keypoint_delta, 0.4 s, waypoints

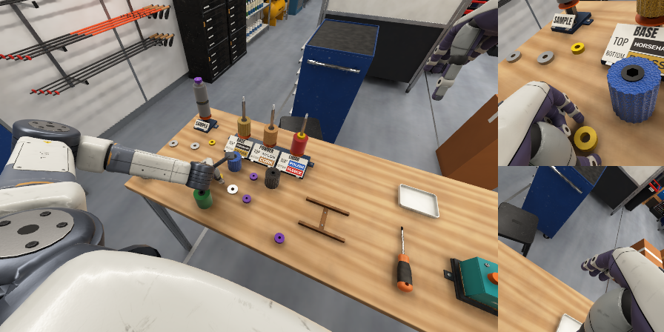R 361 191 373, 0 100 0, 43 0 90, 96, tips 15 -12 123, 21 106 124, 4 106 125, -13 107 122, -28 104 102. L -119 631 463, 30 94 16, 48 0 -88, 27, tips 15 -18 125, 15 -76 126, 6 -44 74, -10 -41 66, -21 -39 60. Base. Head 25 51. Camera 646, 0 78 63, 100 0 0

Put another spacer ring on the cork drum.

R500500500 L500501500495499509504499492t500493500i500508500m501500499r500500500l500500500
